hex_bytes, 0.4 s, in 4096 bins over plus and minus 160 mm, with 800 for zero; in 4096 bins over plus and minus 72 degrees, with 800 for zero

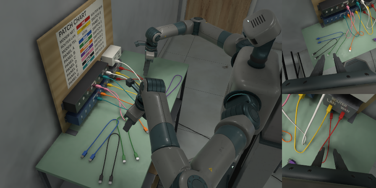R 48 989 1300, -14 99 1, 2 -1 100, 37. L -28 795 692, -30 93 22, 58 -1 82, 36. Base. Camera 1054, 1 67 74, 100 -2 0

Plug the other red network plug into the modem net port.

7607E092A80E7FE802E01800800800800800800B80800800800
